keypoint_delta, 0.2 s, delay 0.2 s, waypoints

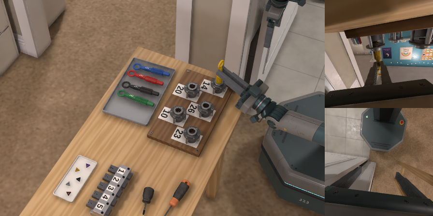R 459 1571 1638, 0 100 0, -43 0 -90, 128. L 216 1448 1314, -74 -23 63, -65 1 -76, 12. Camera 2353, 0 78 62, 100 0 0

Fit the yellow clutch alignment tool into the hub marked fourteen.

R500500500500500500500500500 L500507500508500509492500490
